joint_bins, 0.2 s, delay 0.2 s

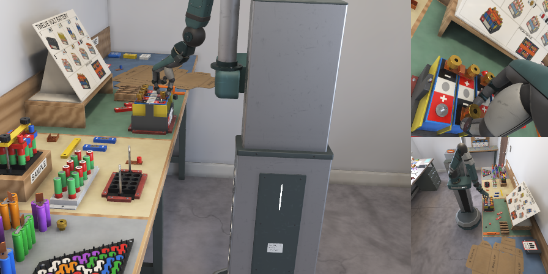R joints -62 31 137 -25 -1, 247 385 954, 1 -1 -100, 45 89 0, 13, tips 17 26 124, 15 65 126, 6 44 72. Torso joints 746. Base. Camera -1355 208 1431, 93 1 -37, 3 -100 4

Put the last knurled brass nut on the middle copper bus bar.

128 121 129 134 127 44 128 127 128 128 129 128 128 128 128 128 128 128 128
